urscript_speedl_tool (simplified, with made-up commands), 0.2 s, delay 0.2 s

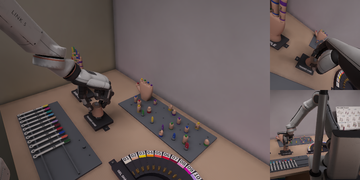R -154 458 597, 1 100 0, 80 -1 60, 30, tips 22 40 176, 34 90 178, 8 91 178, -15 61 79, -31 59 72. Base. Camera 548, 1 54 84, 100 -2 0

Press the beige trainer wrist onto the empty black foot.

speedl(in_tool([0.004, 0.002, 0.025, 0.04, 0.02, 0.10]), a=5)
rq_move(226)
set_thumb([0.000, 0.000, 0.000])
set_index([0.000, 0.000, 0.000])
set_middle([0.000, 0.000, 0.000])
set_ring([0.000, 0.000, 0.000])
set_little([0.000, 0.000, 0.000])
set_base([0.000, 0.000, 0.00])
